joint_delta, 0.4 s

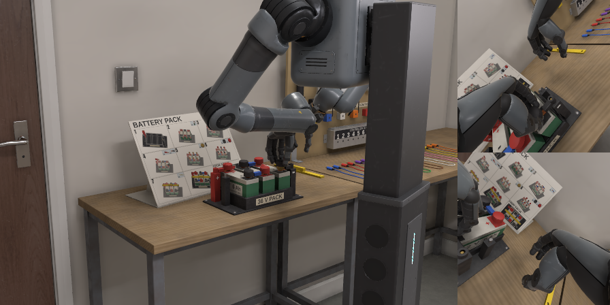R joints 1 97 -65 127 -20 -33 110, 361 -330 149, -1 -1 -100, 100 0 -1, 44, tips 17 16 124, 26 77 125, 6 77 125, -15 77 121. L joints 39 15 -96 104 -2 -75 82, 326 -165 138, 2 0 -100, -87 50 -2, 22, tips 17 -26 123, 25 -63 125, 6 -67 124, -14 -59 121. Torso joints 840. Base. Camera -563 1270 538, 60 -77 -22, -79 -61 0

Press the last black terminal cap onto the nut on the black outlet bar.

R501499500499502500499501t500500500i500501500m500501500r500500500 L499500500496504502498485t503477493i499514495m500507498r500500500
